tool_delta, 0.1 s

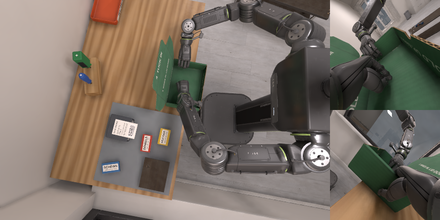R 135 1019 386, -2 94 -35, -5 -35 -94, 7, tips 15 30 104, 17 50 103, 4 49 103, -10 48 100, -22 55 91. L 124 1031 262, 0 98 19, 0 19 -98, 0, tips 12 -39 98, 21 -38 104, 3 -39 103, -11 -42 102, -23 -44 92. Base. Camera 1865, 2 99 13, 100 -2 0

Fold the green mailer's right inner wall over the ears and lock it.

R500498496491500499494t505537477i500488495m500499499r500500500l500500501 L501504512499500500500t495503501i503495502m500499502r500499500l500499500 B500500500
